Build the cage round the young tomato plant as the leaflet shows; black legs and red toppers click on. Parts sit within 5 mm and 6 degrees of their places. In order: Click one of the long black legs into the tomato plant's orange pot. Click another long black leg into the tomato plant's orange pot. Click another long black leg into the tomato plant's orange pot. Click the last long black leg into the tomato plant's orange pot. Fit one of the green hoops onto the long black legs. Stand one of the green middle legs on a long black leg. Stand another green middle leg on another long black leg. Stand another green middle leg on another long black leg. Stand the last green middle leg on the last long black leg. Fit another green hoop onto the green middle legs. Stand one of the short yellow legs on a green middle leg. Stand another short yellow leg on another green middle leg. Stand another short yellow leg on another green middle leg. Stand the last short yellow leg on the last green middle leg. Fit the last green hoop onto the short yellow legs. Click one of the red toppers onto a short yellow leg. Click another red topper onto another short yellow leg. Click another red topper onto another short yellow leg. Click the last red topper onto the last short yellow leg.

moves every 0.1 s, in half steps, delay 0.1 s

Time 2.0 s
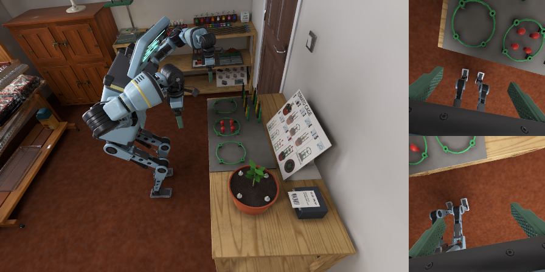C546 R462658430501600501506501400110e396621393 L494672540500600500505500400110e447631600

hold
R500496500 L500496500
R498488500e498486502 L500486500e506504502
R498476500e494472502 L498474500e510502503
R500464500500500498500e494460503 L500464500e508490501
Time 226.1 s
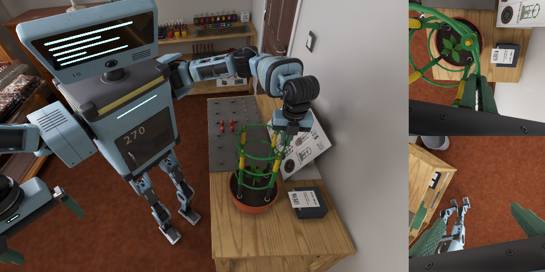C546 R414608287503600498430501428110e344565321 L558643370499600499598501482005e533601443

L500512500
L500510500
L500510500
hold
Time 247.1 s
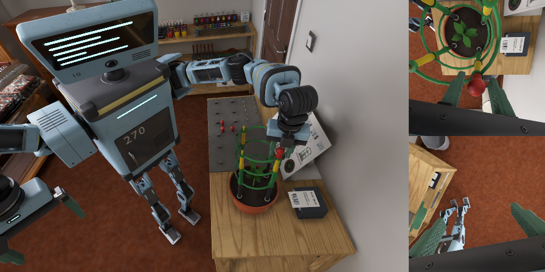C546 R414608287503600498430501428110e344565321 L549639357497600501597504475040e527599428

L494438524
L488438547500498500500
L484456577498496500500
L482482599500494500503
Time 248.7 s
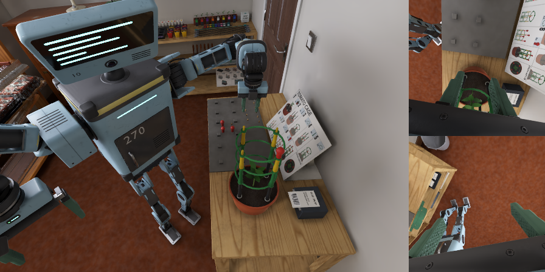C546 R414608287503600498430501428110e344565321 L536650428498600500600502492043e530611501

L481566585500492500500
L481566585502492500500
L481566583500492500500
L483566583500492500500
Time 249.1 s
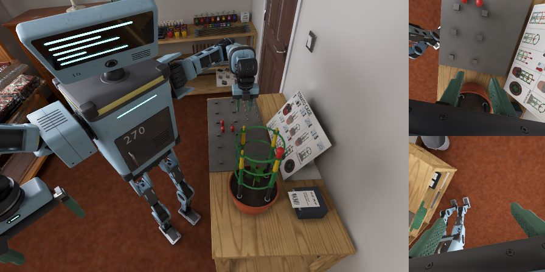C546 R414608287503600498430501428110e344565321 L533665447499600500600501499043e519622520

L483566585500492500500e418544568
L483566585500492500500e413544559
L481568581500494498500e409536553
L482572579502494498500e410526545
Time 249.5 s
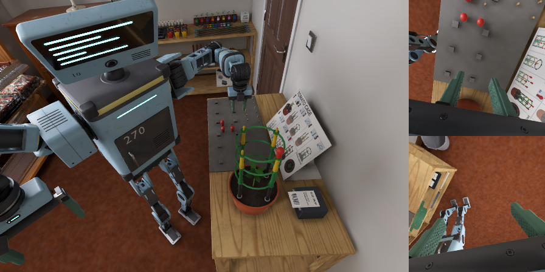C546 R414608287503600498430501428110e344565321 L529682468499600499600501505043e496633538

L484576573500494500500e417518535
L486582567500494500500e425512528
L489588561e440508519
L490592553500496498500e457506513
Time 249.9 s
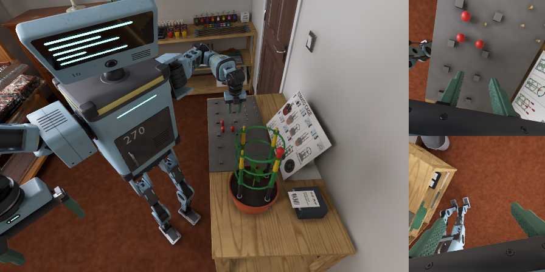C546 R414608287503600498430501428110e344565321 L526700483499600500600501509043e480636544

L491594539e477504506
L494592526e498506500
L497582512e521500494
L500568504e539484491
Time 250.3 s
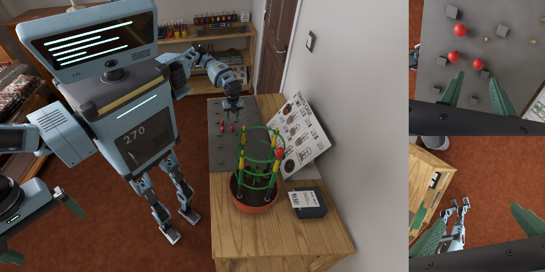C546 R414608287503600498430501428110e344565321 L525720489500600500599500510043e479636545

L500550502e545476490
L500534500e539478489
L500516500
hold
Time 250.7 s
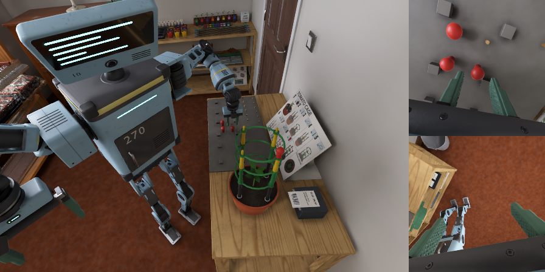C546 R414608287503600498430501428110e344565321 L525728489500600500600500510043e486632543

hold
hold
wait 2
L498498500
L496496502
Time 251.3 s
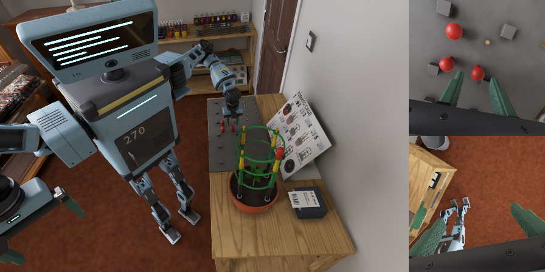C546 R414608287503600498430501428110e344565321 L525728489500600499599500510043e486632543

L496496504
hold
hold
L504516498e523492492
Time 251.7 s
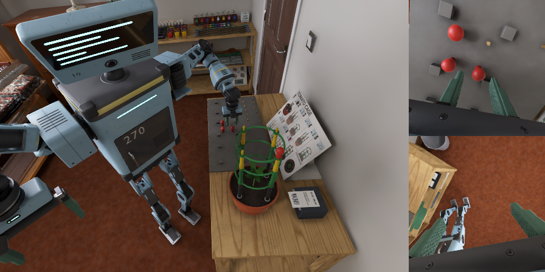C546 R414608287503600498430501428110e344565321 L524727489500600499599500510043e485632543

L506532497502500500500e545486484
L506540498e554486478
L504542500e552486476
L502536500e544490477
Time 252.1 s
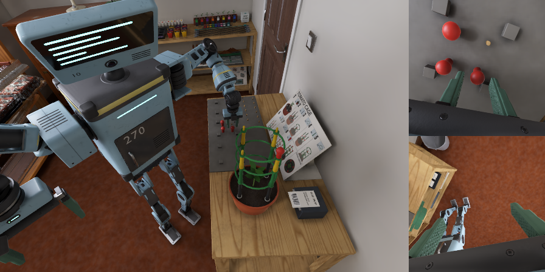C546 R414608287503600498430501428110e344565321 L525733489500600500599500510043e493629540

L500528500e532496483
L500518500e521496490
L500508498e515496491
L500504500
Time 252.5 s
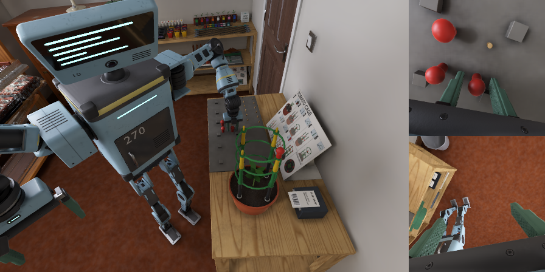C546 R414608287503600498430501428110e344565321 L525739489500600500600500510043e500628536

hold
hold
L500498500500500500479
hold
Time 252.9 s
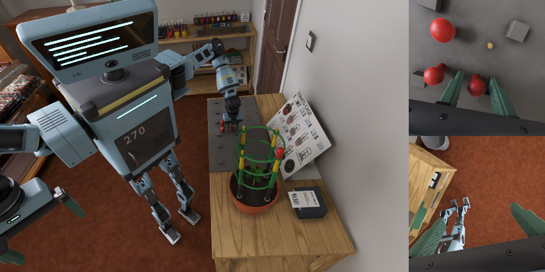C546 R414608287503600498430501428110e344565321 L525740489500600500599500510043e501628535

hold
hold
hold
hold
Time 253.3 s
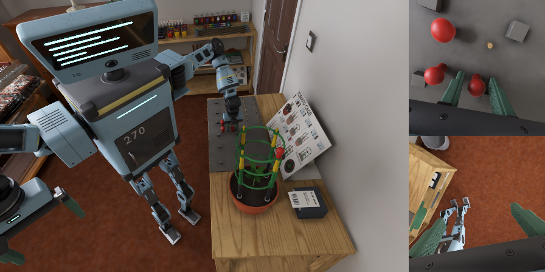C546 R414608287503600498430501428110e344565321 L525740489500600500599500510026e501628535

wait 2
L500498500
L500480500500500500497
L500456498e479480514
L501432490e475466516
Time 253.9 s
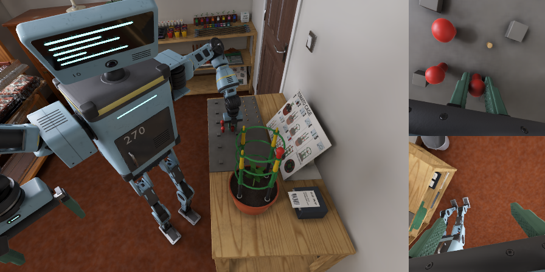C546 R414608287503600498430501428110e344565321 L525736489500600500599500510025e499626537

L504414480
L507408466
L510408453
L511412443
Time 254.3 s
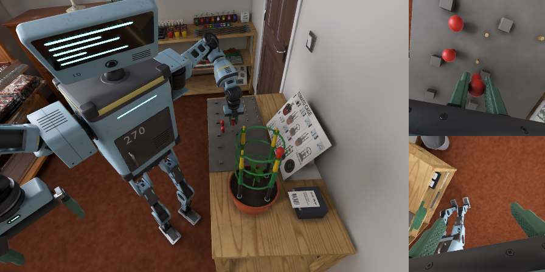C546 R414608287503600498430501428110e344565321 L526718483500600500599500510025e493621540

L513414437
L516416431e531514484
L514420429
L514420429
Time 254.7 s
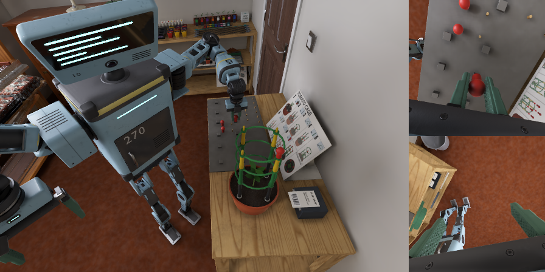C546 R414608287503600498430501428110e344565321 L529699469500600500600500510025e499623537

L514422431
L514422429
L516422429
L516420431
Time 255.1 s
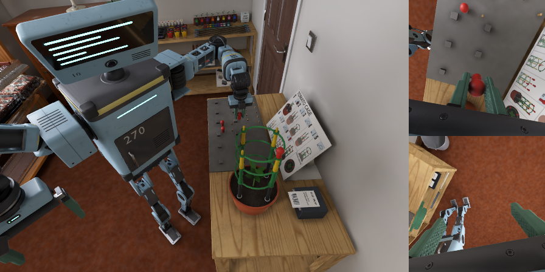C546 R414608287503600498430501428110e344565321 L531682454500600500600500510025e512623527

L514420431
L514422431
L514422429
L514422429e550470428
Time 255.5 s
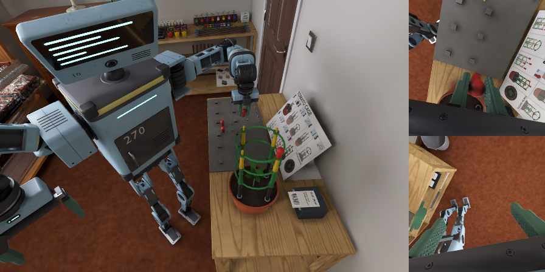C546 R414608287503600498430501428110e344565321 L534666441500600500599500510025e522622517

L512422429
L512422429
L508426426
L506430422
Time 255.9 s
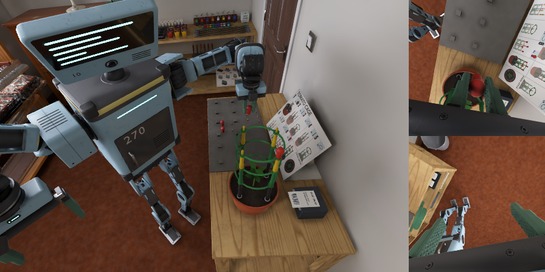C546 R414608287503600498430501428110e344565321 L536649425500600500599500510025e532615500

L503434418
L497440413e509442414
L491444409e497424419
L486452407e491430417
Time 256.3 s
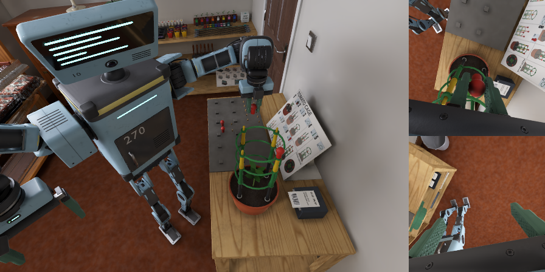C546 R414608287503600498430501428110e344565321 L536634407499600501599500510025e536605480

L480466404e491452411
L472480403e490470407
L466490403e488480407
L464498405e483486410
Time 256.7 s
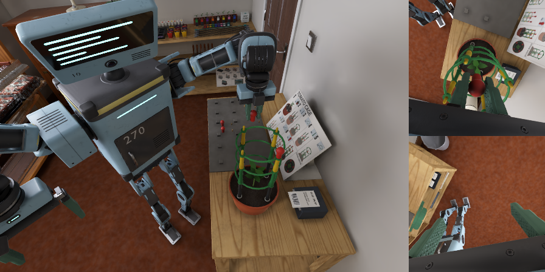C546 R414608287503600498430501428110e344565321 L531626387500600501599500510025e534594461

L465506411e481490416
L468512425
L475516440
L485520463
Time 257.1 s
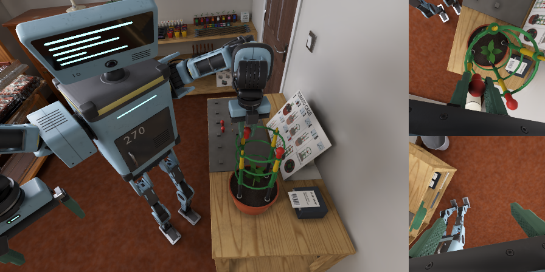C546 R414608287503600498430501428110e344565321 L523627368500600501600500510025e529591442

L493524481
L497516494
hold
L500500500
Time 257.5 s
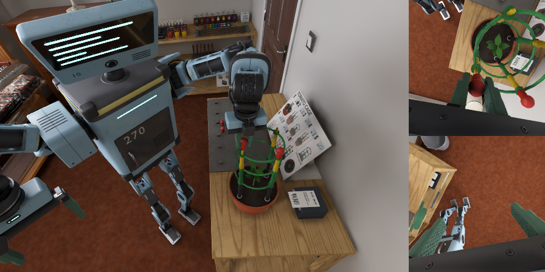C546 R414608287503600498430501428110e344565321 L521631362500600500599500510025e528593437

hold
hold
L500504500498500500500
L500506502
L500508502
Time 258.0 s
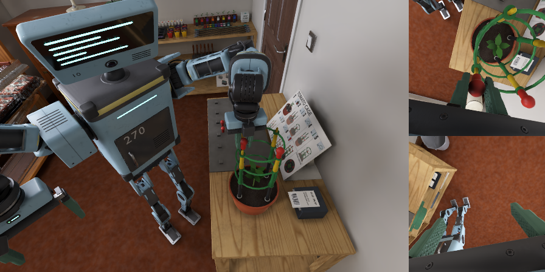C546 R414608287503600498430501428110e344565321 L520632362500600500600500510025e529593438

L498508500498500498500
L498508500
L500508500
L500508500
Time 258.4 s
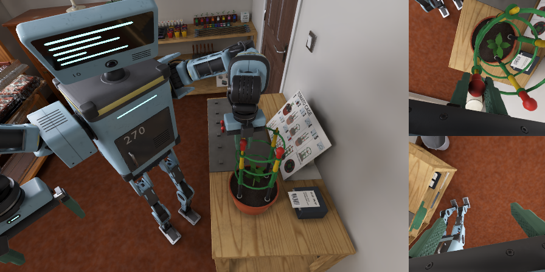C546 R414608287503600498430501428110e344565321 L520633362501600498600499510025e529594439

L500508500
L500510500
L500510500500500500490
L500508500500500500490
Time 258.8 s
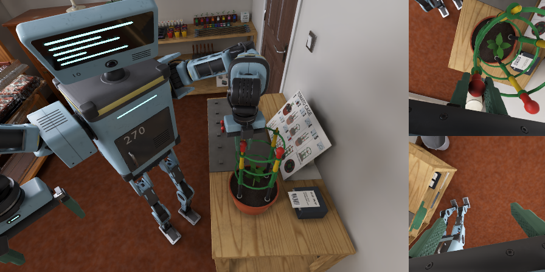C546 R414608287503600498430501428110e344565321 L520635362501600499599499510025e530595439

L500508500500500500490
L500510500
L500510500
L500508500
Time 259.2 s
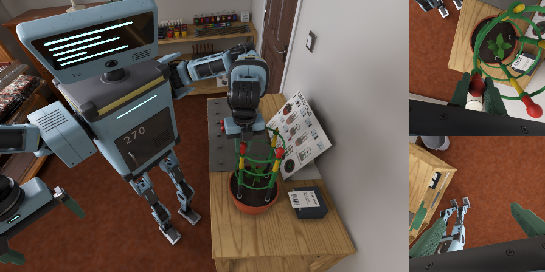C546 R414608287503600498430501428110e344565321 L520637362501600499599499510024e530596439

L500508500
L500510500
L500510500
L502510500
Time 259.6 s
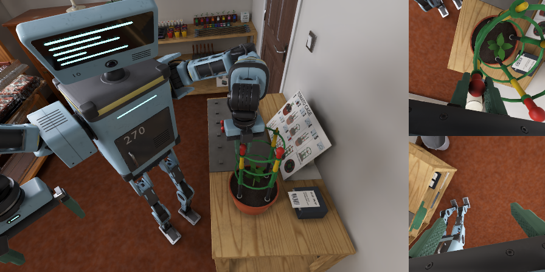C546 R414608287503600498430501428110e344565321 L520639362501600499599499510024e530596439

L502512500
L500516500
L500520500
L502520500
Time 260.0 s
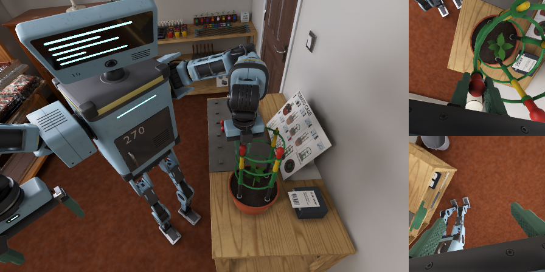C546 R414608287503600498430501428110e344565321 L520640362501600498599499510024e530597439

hold
L502514500
L502510500
L502504500
L500500500
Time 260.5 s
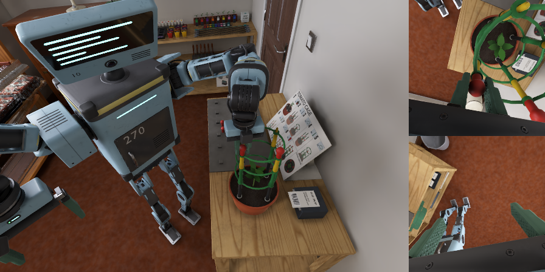C546 R414608287503600498430501428110e344565321 L520640362501600498599499510024e531597439

hold
hold
hold
hold
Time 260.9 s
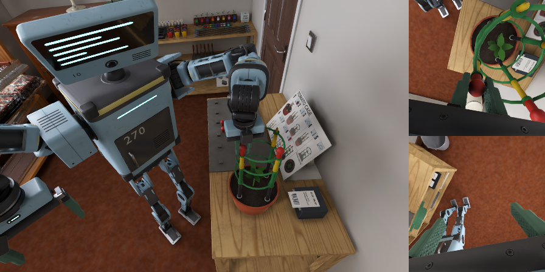C546 R414608287503600498430501428110e344565321 L520640362501600499599499510024e531597439

L502500500500500500516
hold
hold
hold
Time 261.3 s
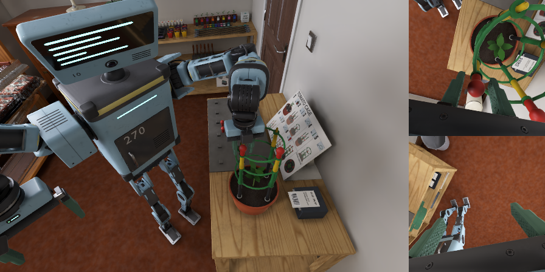C546 R414608287503600498430501428110e344565321 L520640362501600499599499510040e531597439

hold
L500500498
L500496498
L498478500
L500458504
L504442522
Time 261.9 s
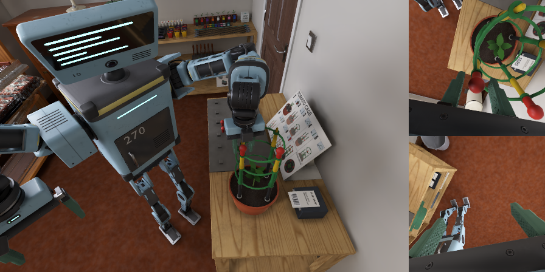C546 R414608287503600498430501428110e344565321 L520635362501600499599499510040e530595439

L508436547
L514454575e508480571
L516480598500500502503
L519498608
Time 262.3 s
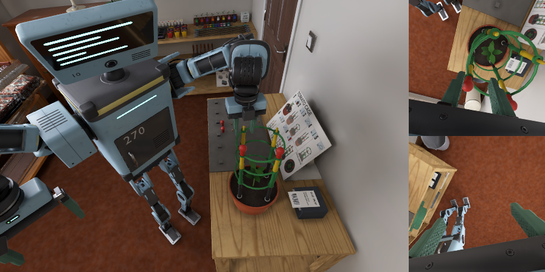C546 R414608287503600498430501428110e344565321 L523625374501600498599499510041e531591447

L519508608
L517516606
L513522605
L511530605
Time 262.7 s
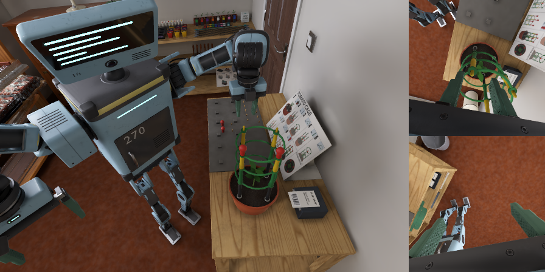C546 R414608287503600498430501428110e344565321 L527628398501600498599500510043e534595470

L512538603
L510546599
L506552595
L505558591
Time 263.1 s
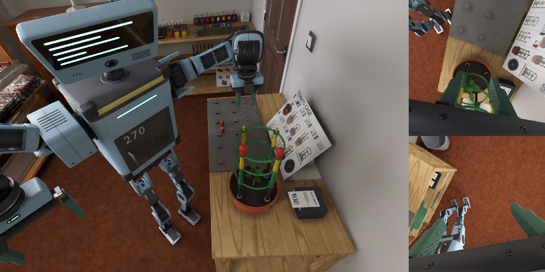C546 R414608287503600498430501428110e344565321 L530636420501600498599500510043e533605492

L503564587
L501570582
L499574580
L500578576
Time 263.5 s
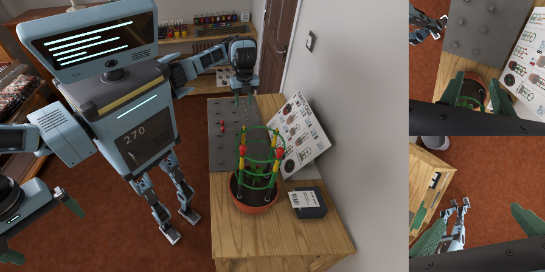C546 R414608287503600498430501428110e344565321 L531651439501600498599500510043e525616512

L498580572
L496580572502500500500e437538563
L496582572e431538559
L498582572e427532554
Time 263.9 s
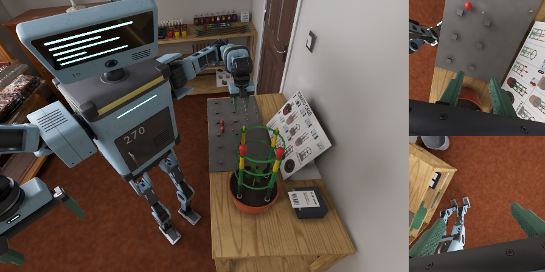C546 R414608287503600498430501428110e344565321 L531669455500600499599500510043e512625528

L498582572e424522550
L496580572e426520542
L496580572e429516536
L494580574e431510531
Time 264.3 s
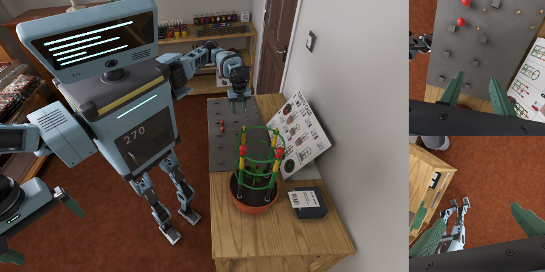C546 R414608287503600498430501428110e344565321 L530687471500600499599500510043e495631539

L492580574e436506525
L488580573e440504521
L484578573e442504517
L472574572e441502515
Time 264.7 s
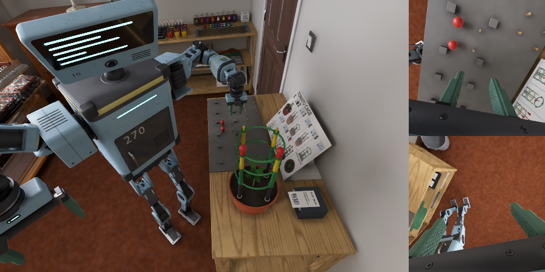C546 R414608287503600498430501428110e344565321 L529704487500600499600500510043e481633545

L458566569e437500513
L437548555
L423534538e441464511
L434536523e482450505
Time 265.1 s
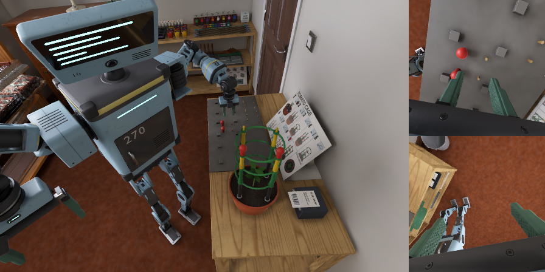C546 R414608287503600498431501428110e344565321 L516718502501600499599500510043e464629548

L457546513e520458500
L480546504e538478497
L494536502
L498518500
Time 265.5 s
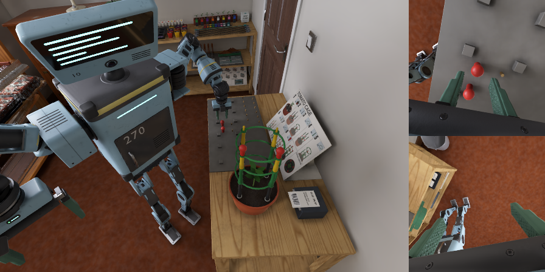C546 R414608287503600498430501428110e344565321 L510727503500600499600500510043e467624548

hold
hold
L502500500
L502502500
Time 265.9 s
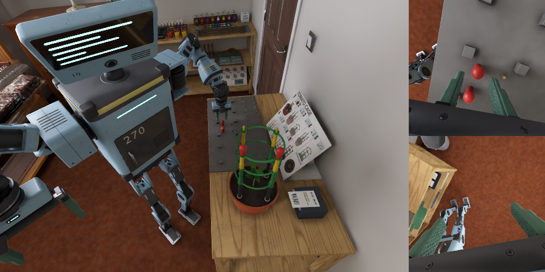C546 R414608287503600498430501428110e344565321 L510728503500600499599500510043e469624548

L502514500
L502528500
L502536500
L502538502
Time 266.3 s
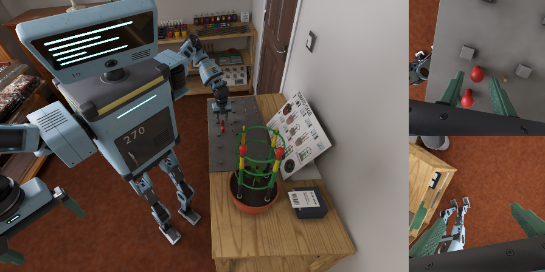C546 R414608287503600498430501428110e344565321 L510732503500600499600500510043e471626548

L502532500
L500524500
L498516500
L500510500
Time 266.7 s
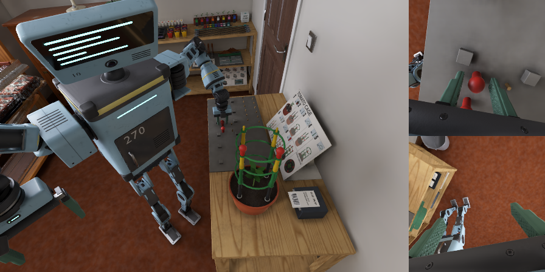C546 R414608287503600498430501428110e344565321 L510738504500600499599500510043e475629547

hold
hold
L500500500502500500478
hold
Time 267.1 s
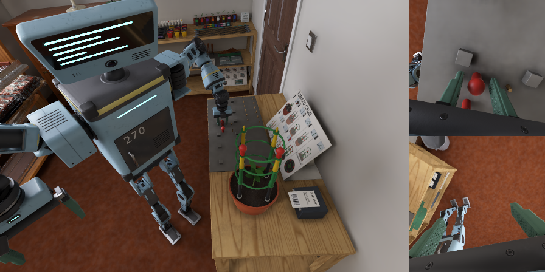C546 R414608287503600498430501428110e344565321 L510739504500600499599500510042e476629546

hold
hold
L500496500
L500478500e484492505
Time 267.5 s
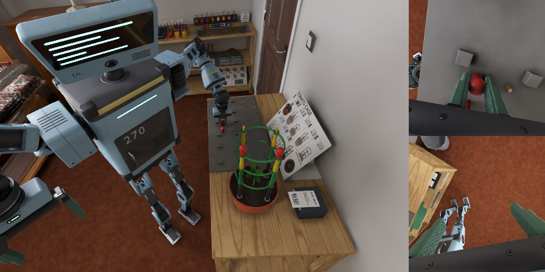C546 R414608287503600498430501428110e344565321 L510739503500600500599500510025e476630546

L500456498e475480506
L507432491e473470506
L514416479e477468506
L523412464500500502500e494478502
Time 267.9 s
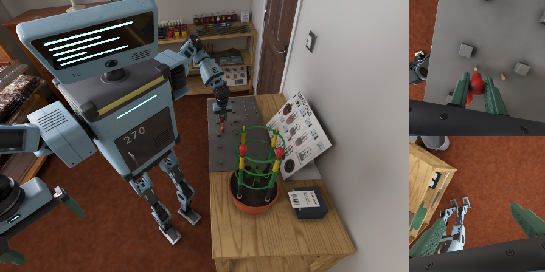C546 R414608287503600498430501428110e344565321 L511728502501600500599499510025e472626547

L534414451e514490499
L541420439e537498493
L544426433e551506490
L546432429e563510485
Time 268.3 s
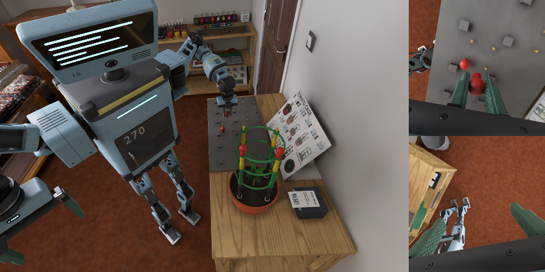C546 R414608287503600498430501428110e344565321 L518709491500600500599500510025e474622547

L548434428e572512480
L546434428e577512472
L546434428
L544434427
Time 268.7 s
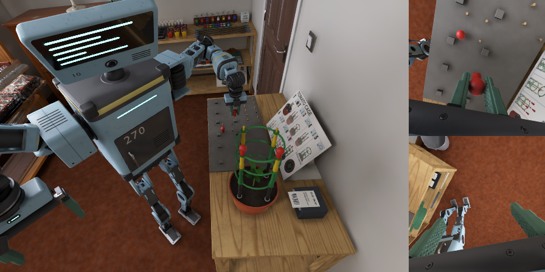C546 R414608287503600498430501428110e344565321 L528695475500600500599500510025e489625542

L542434427
L540434427
L538434425
L536434425
